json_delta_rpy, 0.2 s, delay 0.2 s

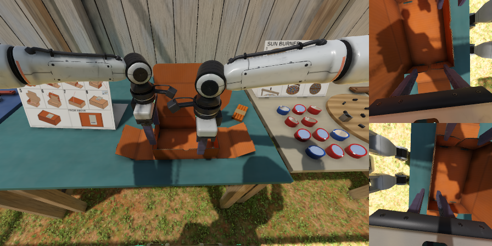R 410 -56 98, 1 0 -100, 100 -1 1, 39. L 482 118 87, 2 0 -100, -100 -1 -2, 87. Base. Head 0 48. Camera 146 0 508, 67 0 -74, 0 -100 0

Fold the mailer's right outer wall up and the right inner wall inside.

{"right": {"position": {"x": 16.4, "y": -46.6, "z": -2.0}, "rotation": {"roll": 0.0, "pitch": 0.0, "yaw": -15.2}}, "left": {"grip": 0.69}}
